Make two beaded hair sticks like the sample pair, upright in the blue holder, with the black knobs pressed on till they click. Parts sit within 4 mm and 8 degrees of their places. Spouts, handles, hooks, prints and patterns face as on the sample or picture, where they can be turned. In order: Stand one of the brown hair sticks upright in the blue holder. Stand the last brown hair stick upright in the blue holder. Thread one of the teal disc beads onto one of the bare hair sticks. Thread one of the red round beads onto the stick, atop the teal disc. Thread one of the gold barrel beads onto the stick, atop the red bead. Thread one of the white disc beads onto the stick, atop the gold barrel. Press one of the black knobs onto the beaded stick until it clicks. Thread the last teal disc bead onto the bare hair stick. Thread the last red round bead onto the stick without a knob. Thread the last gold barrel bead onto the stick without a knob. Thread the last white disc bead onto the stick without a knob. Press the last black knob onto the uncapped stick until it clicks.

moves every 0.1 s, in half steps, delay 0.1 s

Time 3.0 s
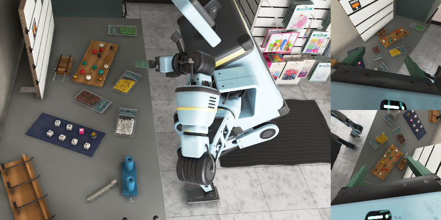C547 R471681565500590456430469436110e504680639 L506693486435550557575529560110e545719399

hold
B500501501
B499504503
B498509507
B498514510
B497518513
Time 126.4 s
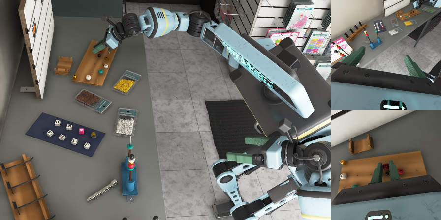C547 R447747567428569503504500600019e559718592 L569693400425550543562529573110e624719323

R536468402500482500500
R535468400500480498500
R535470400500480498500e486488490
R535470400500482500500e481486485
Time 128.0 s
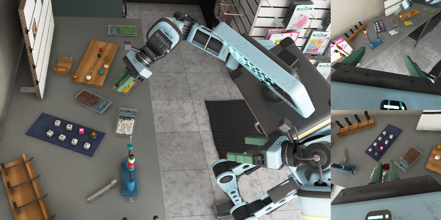C547 R480719476438570464449500586019e536706565 L569693400425550543562529573110e624719323

R538468401498482500500
R536468402498482500500
R537470399500482500500
R538470401500482500500
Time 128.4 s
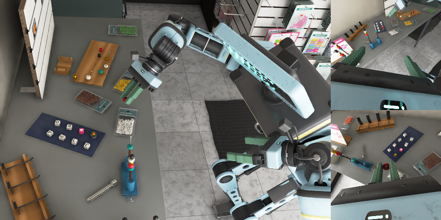C547 R487713457443569456439500579019e532702554 L569693400425550543562529573110e624719323

R538470401500482500500e486474423
R536472404500482500500e491476427
R532482414498482502500e494484432
R524496432498484500500e497492452
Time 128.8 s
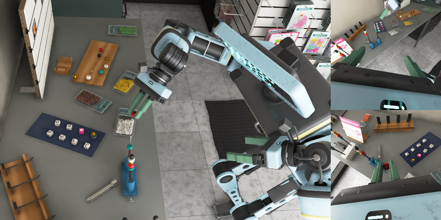C547 R495707435450570449429500570019e528697537 L569693400425550543562529573110e624719323

R510506460500488500500e498500472
R503508481500492500500e498506486
R499508494
R500502498
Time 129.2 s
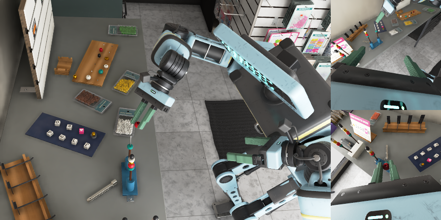C547 R497708427454570445424500564019e528697529 L569693400425550543562529573110e624719323

hold
hold
R495502493
R487504484
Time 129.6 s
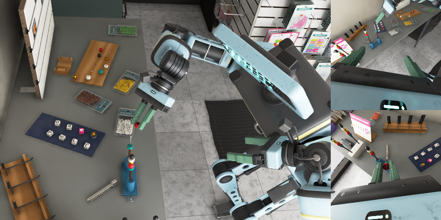C547 R497708427454569445423500564019e528697529 L569693400425550543562529573110e623719323

R485504478
R482504476
R485504482
R490504487
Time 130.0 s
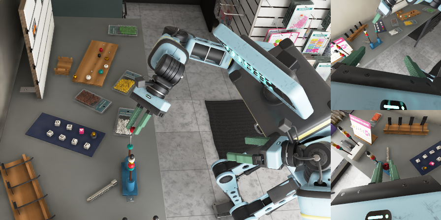C547 R494709422454570445423500564019e527697525 L569693400425550543562529573110e623719323

R495504493
R499508496
R500510498
R500510498
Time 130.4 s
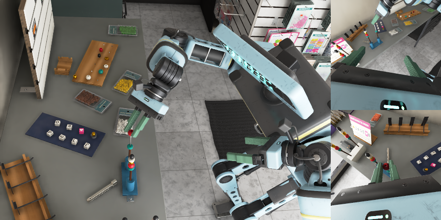C547 R493711421454570445423500564019e527698523 L569693400425550543562529573110e623719323

R500512498
R500514500
R500516500
R500522500
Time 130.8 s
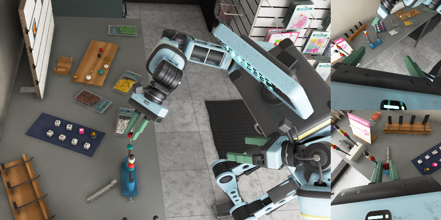C547 R493713420454570445424500564019e527699523 L569693400425550543562529573110e623719323

R500532500
R500538500
R500534500
R500530502
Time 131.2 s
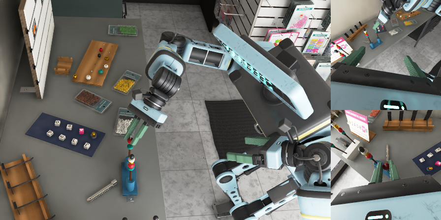C547 R493720420454570445423500564019e526703524 L569693400425550543562529573110e623719323

R500520502
R498510500
hold
R500504500
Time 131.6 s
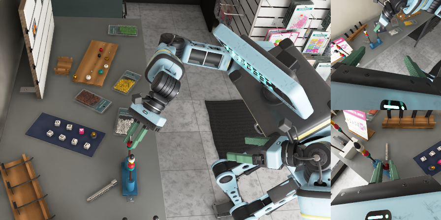C547 R493724421454569445423500564019e526705525 L569693400425550543562529573110e623719323

hold
hold
R500504500500500500510
R500504500500500500509
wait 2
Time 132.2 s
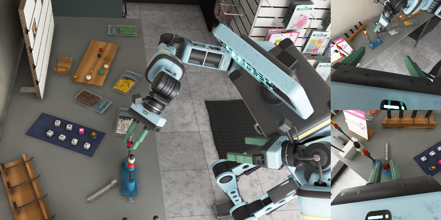C547 R493724421454569445423500564029e526706525 L569693400425550543562529573110e623719323

R502496500
R502488502
R505476505500502500500
R508452513500508502500
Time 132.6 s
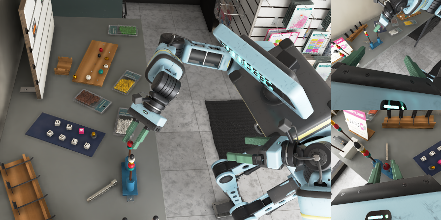C547 R493723421454569445423500564028e526705525 L569693400425550543562529573110e623719323

R507432521500514502500
R497436537498518502500
R484456553499520504496e508466529
R464488572501522504500
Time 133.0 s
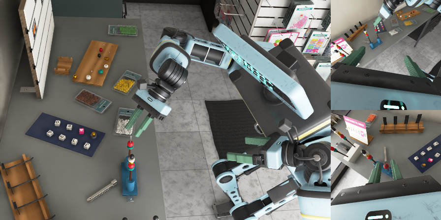C547 R494711426448568449430499571028e527698526 L569693400425550543562529573110e623719323

R452514586498522502500
R445530591498522502500
R443532594499524504500
R445530591499524504500
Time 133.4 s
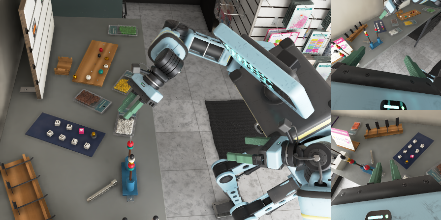C547 R485712444438566458443498582024e528699539 L569693400425550543562529573110e624719323

R447530591500522502500
R445532593500522502500e515518556
R445532593499522504500e519514558
R447530593499522504500
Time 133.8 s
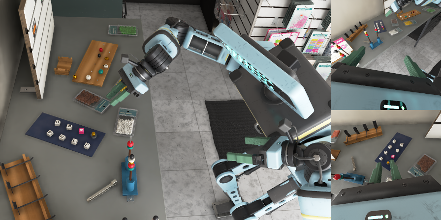C547 R473719464430565469458498591024e531705552 L569693400425550543562529573110e623719323

R447530593498522502500
R446532595498524502500
R447530593499524504500
R447530593501522504500
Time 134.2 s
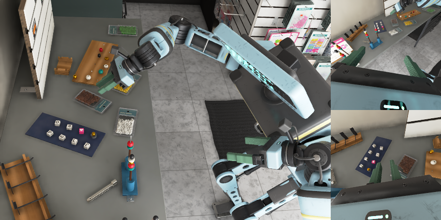C547 R461726485424562481474498597024e535709563 L569693400425550543562529573110e624719323

R447530593501522504500e517512530
R446530595499524504500e516510526
R447528593499522504500e513512522
R449532593498522502500e511516517
